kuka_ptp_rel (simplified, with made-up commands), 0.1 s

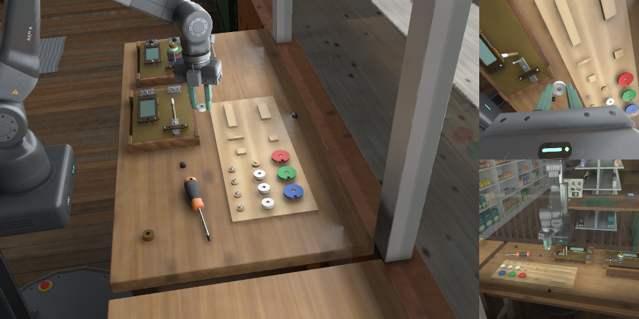R joints -15 34 89 0 57 -52, 534 64 122, 0 0 -100, 92 -38 0, 27. Torso joints 503. Base. Camera 480 -1080 815, 10 79 -61, 99 -16 -4

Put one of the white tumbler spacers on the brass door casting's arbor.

PTP_REL {A1 -2.73, A2 -0.86, A3 1.52, A4 0.22, A5 -0.69, A6 -2.24}
GRIP(22.6)
